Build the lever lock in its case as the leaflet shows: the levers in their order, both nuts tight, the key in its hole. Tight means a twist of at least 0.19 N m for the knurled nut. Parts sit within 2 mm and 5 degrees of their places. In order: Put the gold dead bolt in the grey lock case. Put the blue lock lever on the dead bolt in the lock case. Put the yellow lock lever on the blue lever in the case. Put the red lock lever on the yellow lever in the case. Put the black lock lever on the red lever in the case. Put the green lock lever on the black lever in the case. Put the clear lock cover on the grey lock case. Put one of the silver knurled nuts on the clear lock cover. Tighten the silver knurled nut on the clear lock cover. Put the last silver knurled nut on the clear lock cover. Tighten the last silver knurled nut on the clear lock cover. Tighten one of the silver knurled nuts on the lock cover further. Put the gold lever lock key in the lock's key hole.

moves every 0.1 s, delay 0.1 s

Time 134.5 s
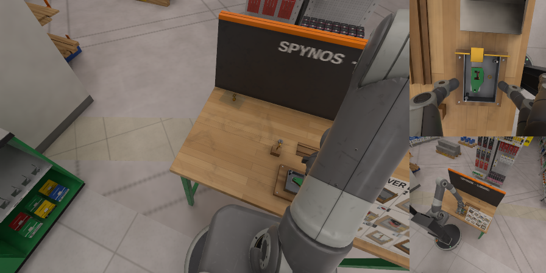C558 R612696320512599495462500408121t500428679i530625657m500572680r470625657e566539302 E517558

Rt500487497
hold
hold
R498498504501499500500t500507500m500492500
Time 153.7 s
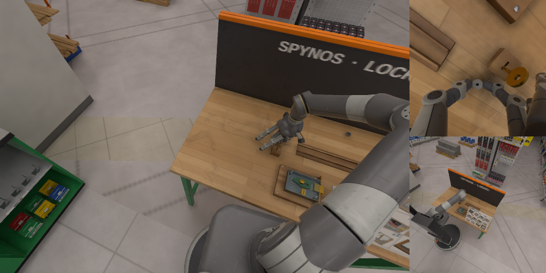C558 R601714379500600500402500479021t500476675i530619662m500520678r470617663e617581305 E517558

R501476492502499499500r500492506
R504471483503499498500i500495503m500493498r500493505e501472477
R507468472505500496500t500504499i500494504r500493504e501464466
R509468462507500495500i500494504r500495503
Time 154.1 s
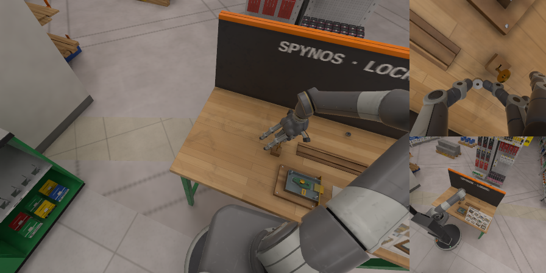C558 R602702372504600505402505479020t500477676i530611667m500520678r470608669e616569295 E517558

R510471454508500495500
R511473449509499494500
R511476448508499495500
R511482448505500496500e481465455
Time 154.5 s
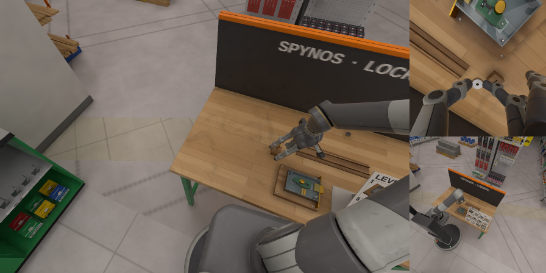C558 R607689351512597519403516479021t500476676i530607670m500520678r470606671e609548274 E517558

R512490448i500498501
R514498449498499502500
R514506449494499505500
R515512448490500506500
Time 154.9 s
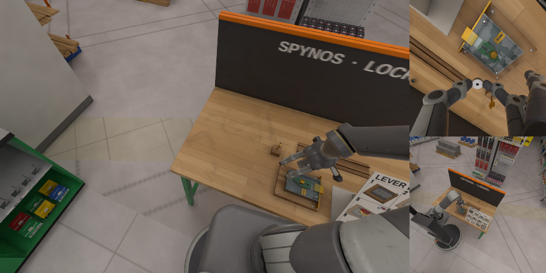C558 R613688328511598517403515479021t500476676i530605671m500520678r470606671e606541257 E517558

R514516450489500506500e518512474
R512518455490500506500
R510517463492500506500
R507515474494500504500
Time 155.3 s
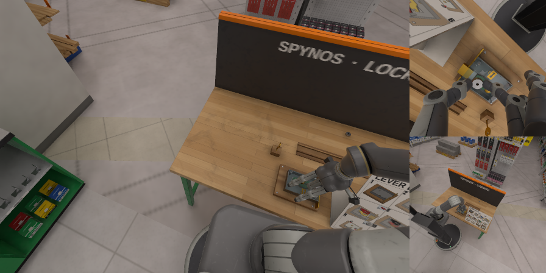C558 R618695308502600504403503477021t500476676i530605671m500520678r470606671e613546247 E517558

R504512485496500502500
R502508494
R500504499
hold
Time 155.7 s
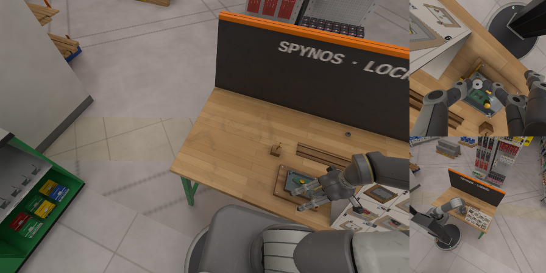C558 R619699304500600501403500477021t500476676i530605671m500520678r470606671e615549247 E517558

R500500500499500500500
R500500500
hold
hold
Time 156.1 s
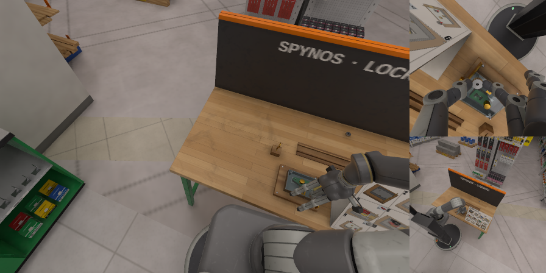C558 R619699304500600500403500477021t500476676i530605671m500520678r470606671e616549248 E517558

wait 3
R500501500
hold
R500503501
R500504501
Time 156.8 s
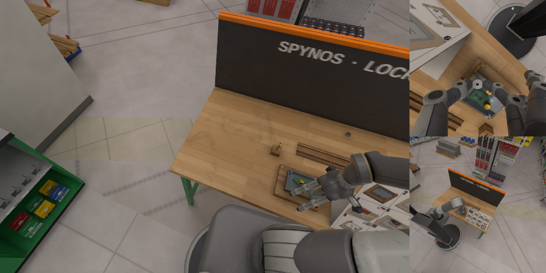C558 R619700304500600500403500477021t500476676i530605671m500520678r470606671e616549248 E517558

R500505500
R500505500
R500504500
R500502500
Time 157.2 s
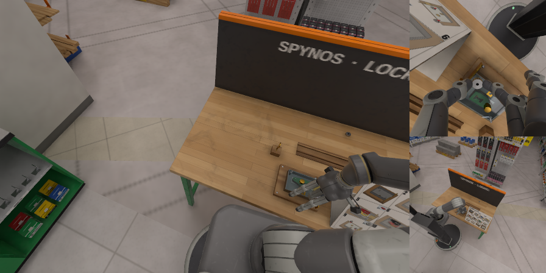C558 R619702304500600500403500477020t500476676i530605671m500520678r470606671e617551249 E517558

R500501500
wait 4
R500501500501522500500t500507497m500490496r500499500e492493513
R500501500501543500500t500510496i500497502m500485494r500496502
R499501501500550500500i500494503r500494503
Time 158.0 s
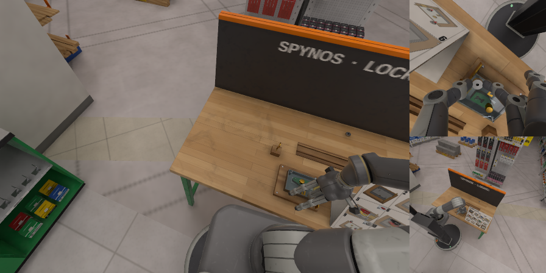C558 R619702304500600501400500499020t500477676i530605671m500520678r470605671e614548254 E517558

R499501500500550500500i500494503r500493504
R500500500500550500500i500495502r500494503
R500500501500551500500i500495502r500495502
R500500501500553501500e493496511
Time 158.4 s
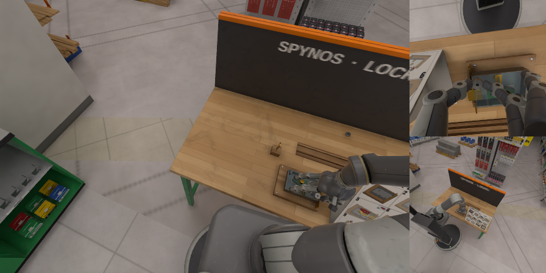C558 R619702304500600500428500569019t500477675i530598675m500519677r470597675e611545260 E517558

R500500501500553501500
R500501501500552500500
R500501501500552500500e491496514
R500500501500551500500
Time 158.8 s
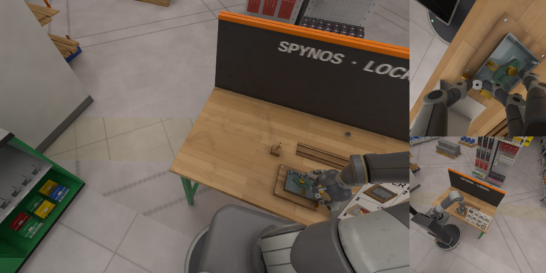C558 R619702304500600500501500600019t500477675i530596676m500519677r470595676e607543265 E517558

R500500500500552500500
R500501500500552500500
R500501500500552500500t500509497i500499501m500489496r500500501
R501500500500552500500t500504499m500495499r500500501
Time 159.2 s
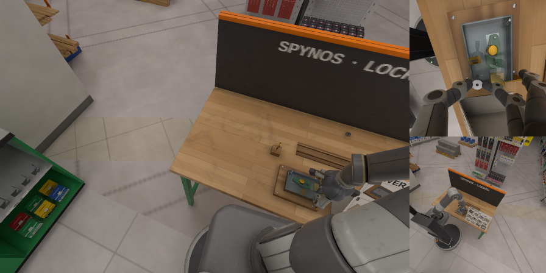C558 R619702304500600500572500569019t500477675i530596676m500519677r470595676e602541272 E517558

R500500500500550500500t500499500i500500499m500501500r500499500
R500501500500534500500t500498500i500500499m500502500r500499500
R500501500t500497500m500503500r500500499
R501500500t500496500i500501500m500503500
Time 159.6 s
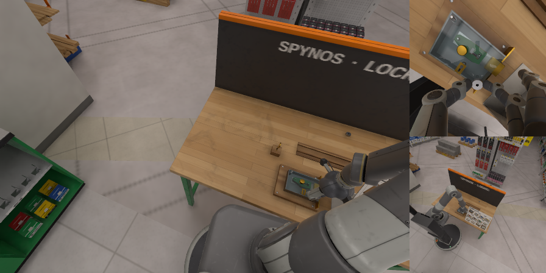C558 R619702304500600500599500515023t500475676i530595675m500521678r470594676e599540276 E517558

Rt500496500i500503499m500504500r500503499
R500500500500500500500t500498500i500512494m500504500r500512494
R500500500500498500500t500499500i500519489r500519489e503500495
R499499499500480500500t500499500i500520488r500520488
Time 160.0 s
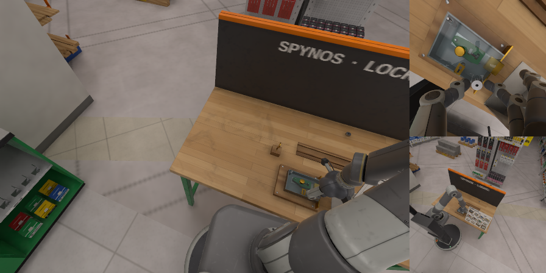C558 R620702304500600500599500516030t500472676i530602672m500525678r470602673e600541276 E517558

R499499499500459500500i500516489m500501500r500517489
R499499500500449500500i500510492r500510492
R499500500500448500500i500506495r500506495
R499500500500448500500
